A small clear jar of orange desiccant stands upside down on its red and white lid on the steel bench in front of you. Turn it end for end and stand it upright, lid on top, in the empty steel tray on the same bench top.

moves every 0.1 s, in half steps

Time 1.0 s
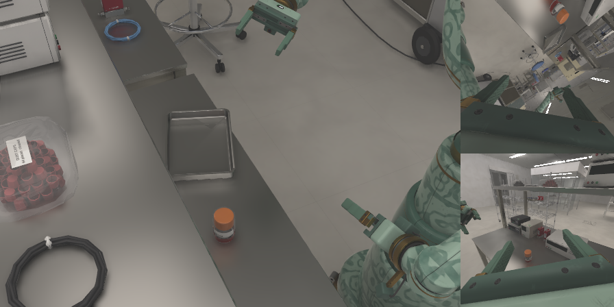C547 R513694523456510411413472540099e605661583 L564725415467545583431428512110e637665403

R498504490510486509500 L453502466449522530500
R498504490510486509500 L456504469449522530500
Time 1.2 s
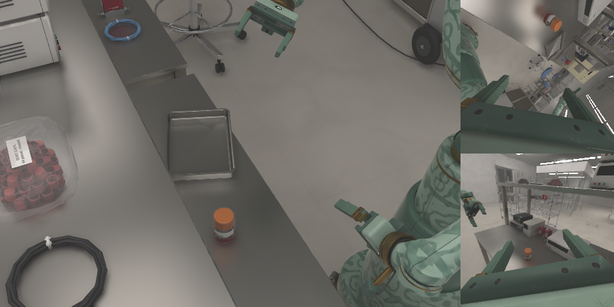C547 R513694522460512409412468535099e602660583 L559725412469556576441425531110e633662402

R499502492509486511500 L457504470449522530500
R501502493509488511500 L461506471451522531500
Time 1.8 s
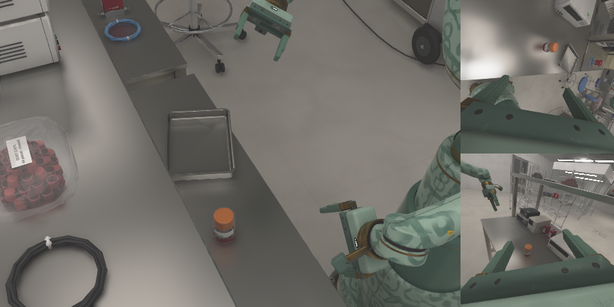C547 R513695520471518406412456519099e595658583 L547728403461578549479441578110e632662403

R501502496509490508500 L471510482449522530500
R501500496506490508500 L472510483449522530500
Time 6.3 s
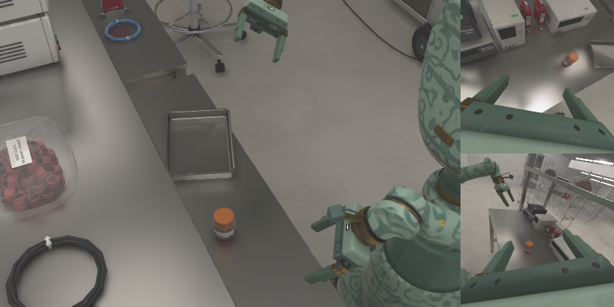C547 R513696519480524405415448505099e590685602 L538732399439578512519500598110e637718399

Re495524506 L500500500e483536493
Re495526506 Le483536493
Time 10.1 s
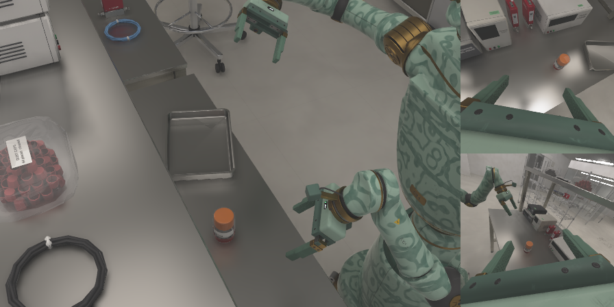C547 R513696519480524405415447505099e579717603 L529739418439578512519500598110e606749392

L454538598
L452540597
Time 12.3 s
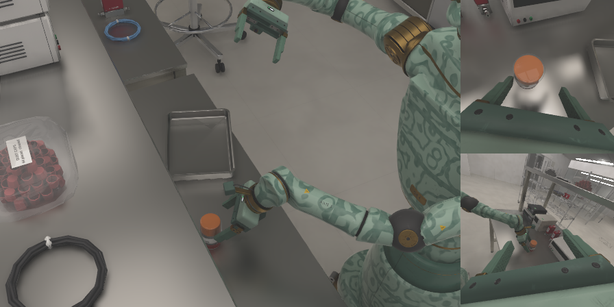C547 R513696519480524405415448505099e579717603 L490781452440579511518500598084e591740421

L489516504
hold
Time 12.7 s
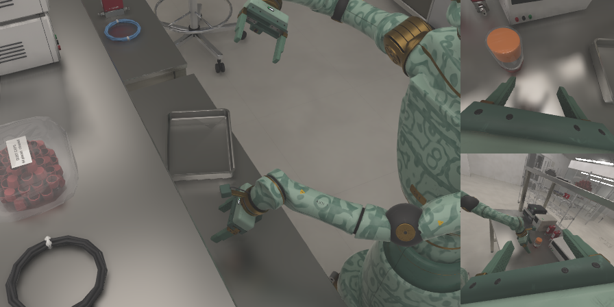C547 R513696519480524405415448505099e579717603 L489783453439579511518500598084e590738423

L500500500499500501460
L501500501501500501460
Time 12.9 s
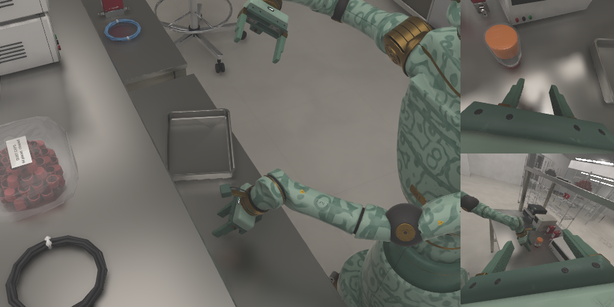C547 R513696519480524405415448505099e579717603 L489783453439578511518501598044e590739423

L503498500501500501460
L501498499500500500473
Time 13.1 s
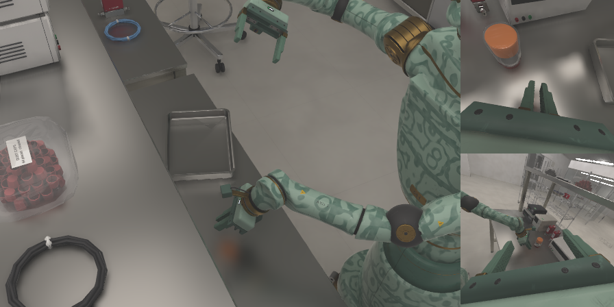C547 R513696519480524405415448505099e579717603 L489783453439578511518500598000e591739422

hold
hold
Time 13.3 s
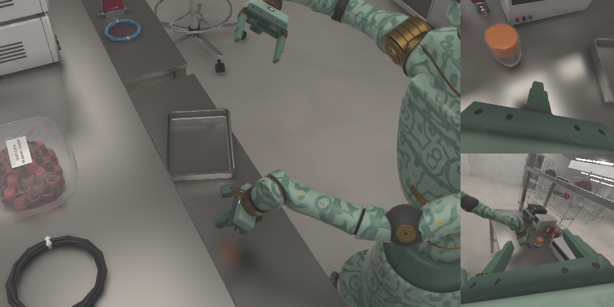C547 R513696519480524405415448505099e579717603 L489783453439578511518500598000e591739422

hold
L506482487501498501540
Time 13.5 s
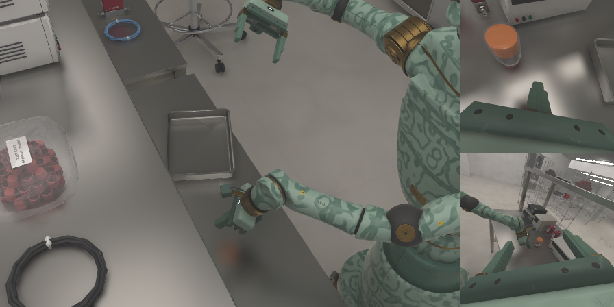C547 R513696519480524405415448505099e579717603 L489783453439578511518500598000e591739423

L510462471502496504540
L504444456502496507540
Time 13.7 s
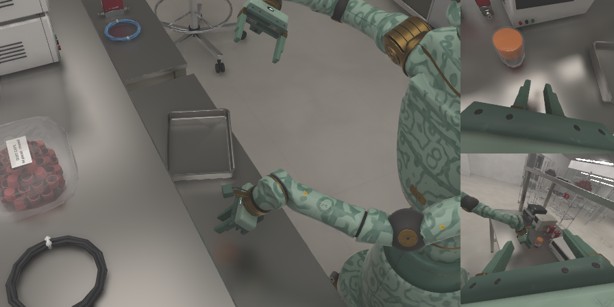C547 R513696519480524405415448505099e579717603 L490779450438577511517500599040e592741419

L495436451501496508540
L483438450501496508540
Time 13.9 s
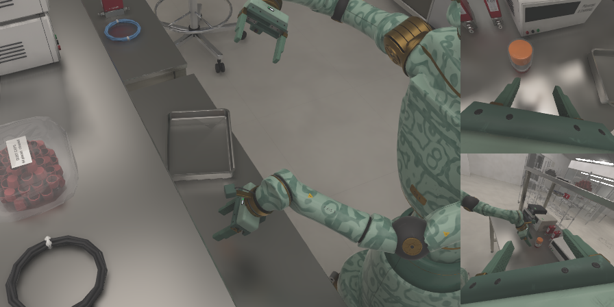C547 R513696519480524405415447505099e579717603 L489773445435575510516500599080e592741415

L476448455501494508530
L473464458501494508500
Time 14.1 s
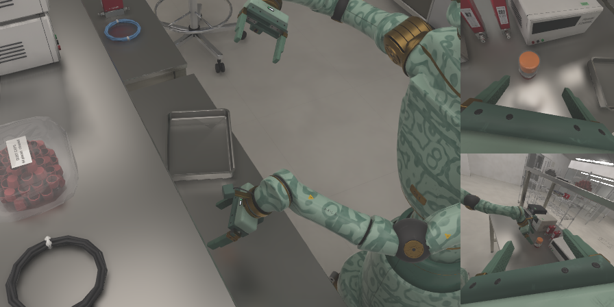C547 R513696519480524405415448505099e579717603 L487767440433573509514500599110e591739413

L477480466502496507500
L486492480
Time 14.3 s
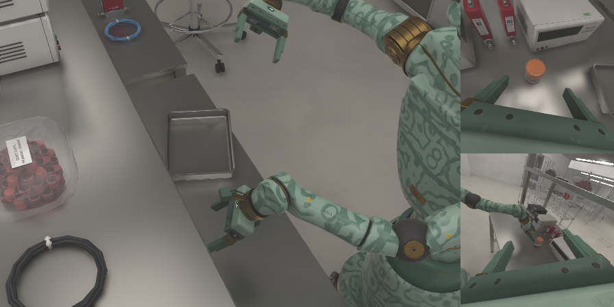C547 R513696519480524405415448505099e579717603 L484765437431572509512500599110e591737412

hold
hold
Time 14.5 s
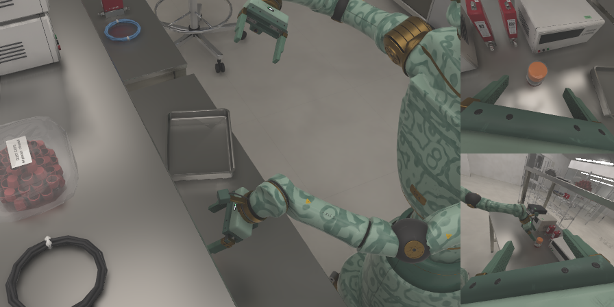C547 R513696519480524405415448505099e579717603 L484765436430571509512500599110e590737412

L501498501
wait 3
L501498501
hold
hold
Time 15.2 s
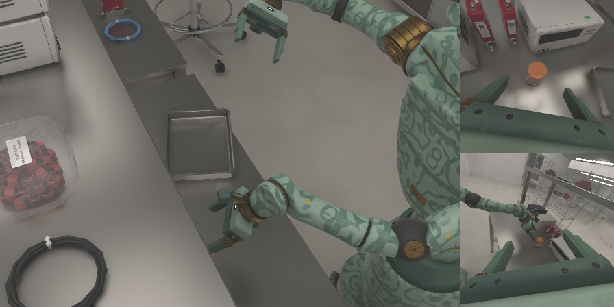C547 R513696519480524405415448505099e579717603 L484765436430571509512500599110e590737412

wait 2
R503498500e496504499 L501496499e497504492
R503496500e494510498 Le496510489
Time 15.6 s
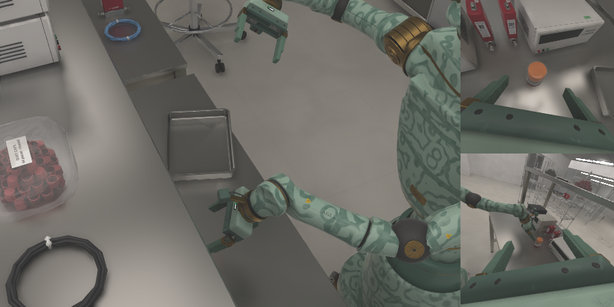C547 R513696519480524405415447505099e579718603 L484765436430571509512500599110e590737411

Re490514496 Le495518490
Re489516498 L500496500e493524493
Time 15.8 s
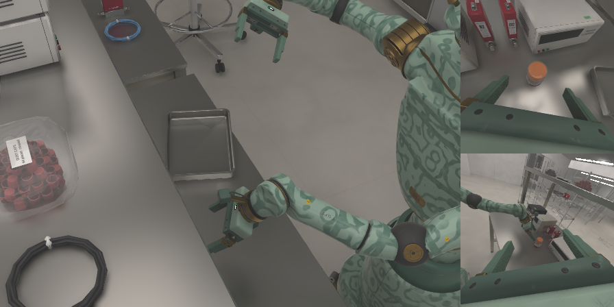C547 R513696519480524405415447505099e578719602 L484764436430571509512500599110e590739410

Re487520497 Le491530492
Re483524495 Le488534492
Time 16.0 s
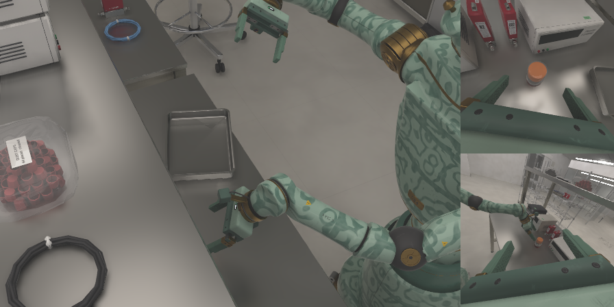C547 R513696519480524405415448505099e577721602 L484764436430571509512500599110e589742410

Re481526494 Le487536491
Re480528493 Le484538491
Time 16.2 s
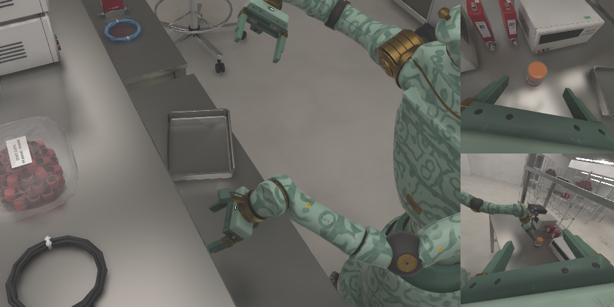C547 R513696519480524405415448505099e575724602 L484765436430571509512500599110e587746409

Re478528494 L501496499499498501500e483538493
Re478526494 Le483538495
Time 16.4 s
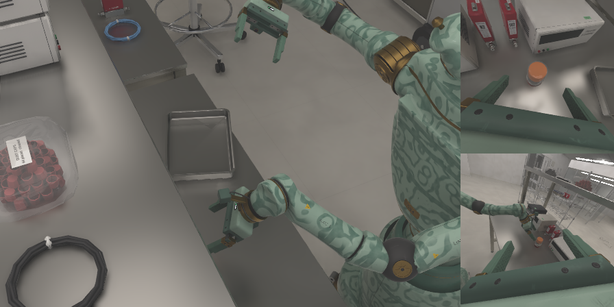C547 R513696519480525405415448505099e573727601 L484764436430571508512500599110e586750408

Re480524493 L501496501500500500500e483536495
Re477526493 L501500501e480536496
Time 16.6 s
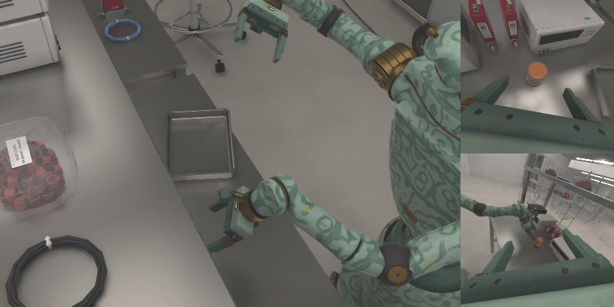C547 R513696519480525405415448505099e571729600 L484764436430571508512500599110e584754407

Re477526493 Le480536496
Re478524491 Le479534497
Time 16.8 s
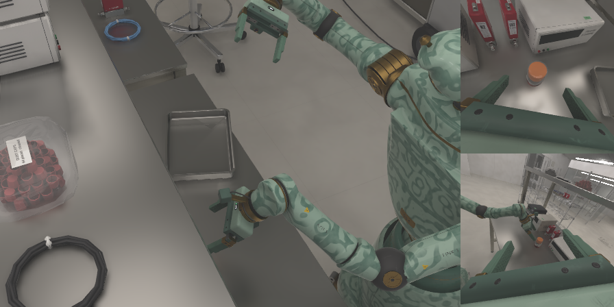C547 R513696519479525405415448505099e568732599 L484764436430571508512500599110e582758407

Re480520493 Le481530497
Re484518494 Le483524498
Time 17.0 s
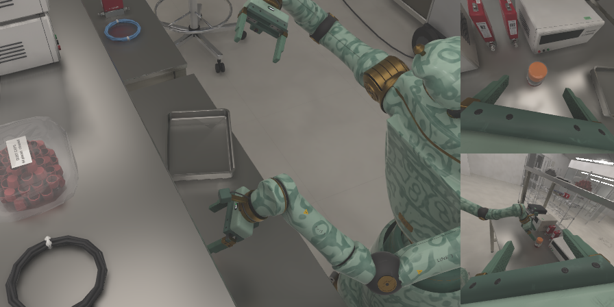C547 R513696519480525405415448505099e566734599 L484764436430571508512500599110e580761407

R501500499e487514494 L500500500e487520499
Re490510496 Le492516501
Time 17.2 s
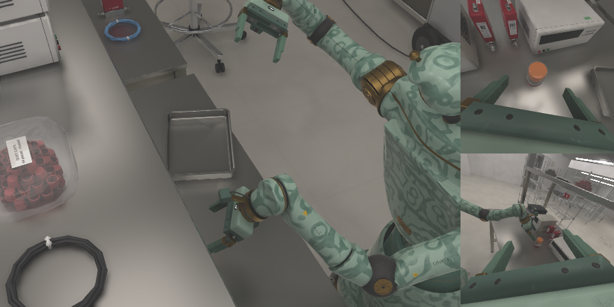C547 R513696519480524405415448505099e565736598 L484764436430571508512500599110e578763406

L503502500
hold
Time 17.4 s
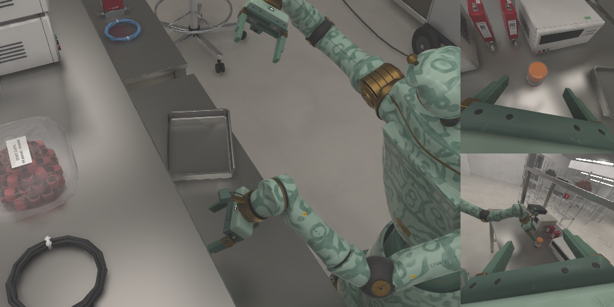C547 R513696519480524405415448505099e564737598 L484765436430571508512500599110e577764407

hold
L500502500
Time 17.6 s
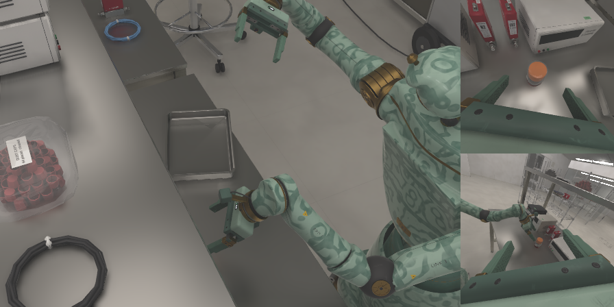C547 R513696519480524405415447505099e564736598 L484764436430571508512500599110e578764407

hold
hold
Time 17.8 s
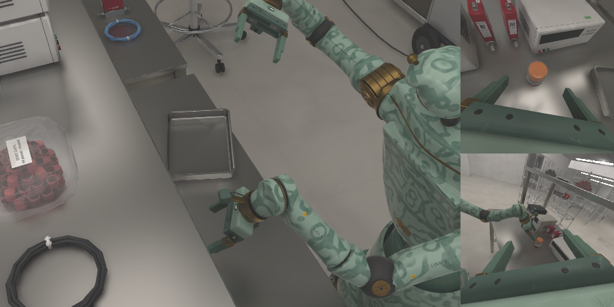C547 R513696519480524405415448505099e564736598 L484765436430571508512500599110e578764407

L482518503
L462536504
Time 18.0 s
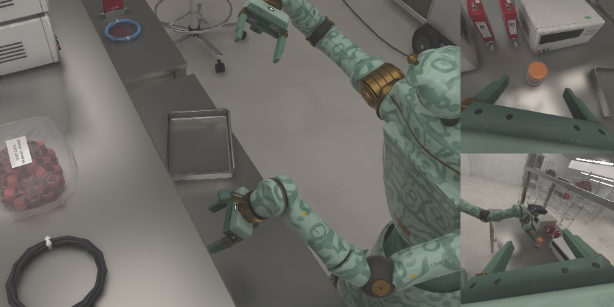C547 R513696519480524405415447505099e564736598 L482766436430571508512500599110e577764407

L446552503499498501500
L442556505500498503500
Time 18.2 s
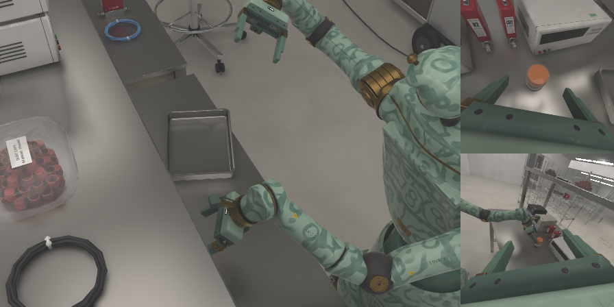C547 R513696519480524405415448505099e564736598 L477771436430571508511500599110e576762408

L447552506
L454544504500500503474
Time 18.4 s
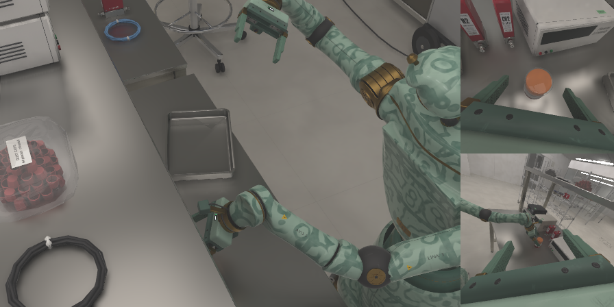C547 R513696519480524405415448505099e564736598 L471777437430571508511500599110e575759411

L466534505
L476524503500500500500
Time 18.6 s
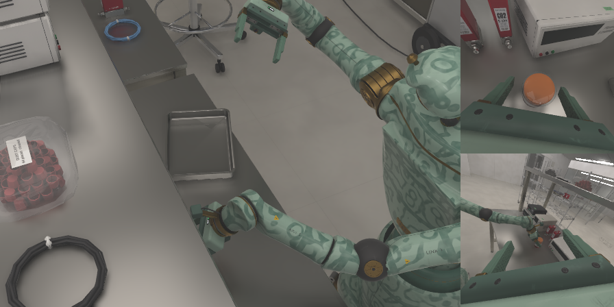C547 R513696519480524405415448505099e564736598 L467781437430571508511500599084e574757413

L489512501
hold
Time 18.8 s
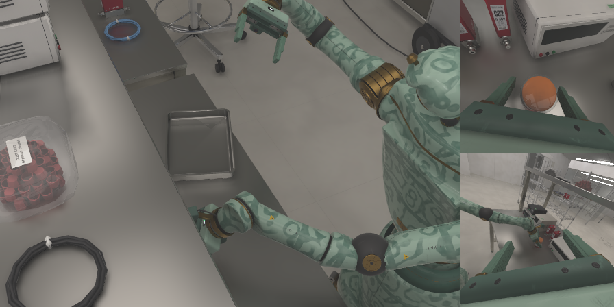C547 R513696519480524405415448505099e564736598 L465783437430571508511500599084e573754415

hold
L500498500500500500460
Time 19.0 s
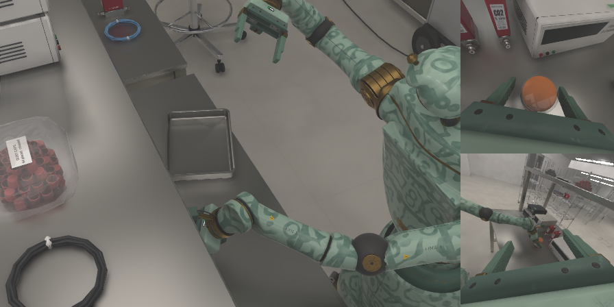C547 R513696519480524405415448505099e564736598 L465783437430571508511500599084e573755415

L500498500500500500460
L500498500500500500460
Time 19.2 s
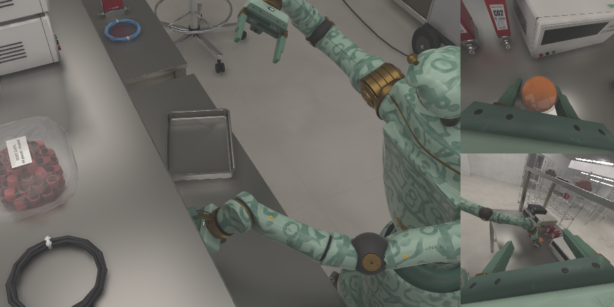C547 R513696519480524405415448505099e564736598 L465783437430571508511500599055e573754415

L501500499500500500490
L503500500500500500490
